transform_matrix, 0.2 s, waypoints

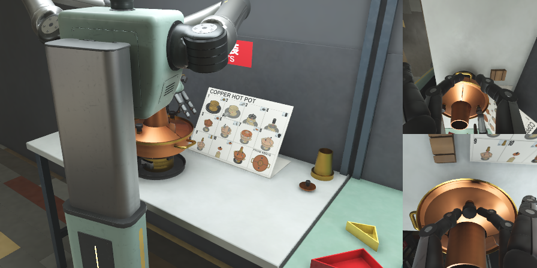R 449 54 223, -1 1 -100, -17 -99 0, 28, tips 0 -25 145, 23 97 134, 0 21 146, -23 95 136. L 461 328 324, 1 0 -100, 96 -29 1, 21, tips 0 20 145, 23 -102 129, 0 -19 146, -23 -103 129. Base. Camera -834 -577 748, 85 33 -40, 37 -93 1
right matrix: 0.986 -0.168 -0.005 0.449 -0.168 -0.986 0.005 0.054 -0.006 -0.004 -1.000 0.223; gripper: 0.028; thumb: 0.000 -0.025 0.145; index: 0.023 0.097 0.134; middle: 0.000 0.021 0.146; ring: -0.023 0.095 0.136
left matrix: 0.291 0.957 0.009 0.461 0.957 -0.291 -0.004 0.328 -0.002 0.009 -1.000 0.324; gripper: 0.021; thumb: 0.000 0.020 0.145; index: 0.023 -0.102 0.129; middle: 0.000 -0.019 0.146; ring: -0.023 -0.103 0.129
base: 0.000 0.000 0.000

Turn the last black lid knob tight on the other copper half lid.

right matrix: 0.952 0.306 -0.001 0.450 0.306 -0.952 0.006 0.054 0.001 -0.006 -1.000 0.224; gripper: 0.031; thumb: 0.000 -0.027 0.145; middle: 0.000 0.023 0.146; ring: -0.023 0.096 0.135
left matrix: 0.291 0.957 0.008 0.461 0.957 -0.291 -0.003 0.329 -0.001 0.009 -1.000 0.324; gripper: 0.022
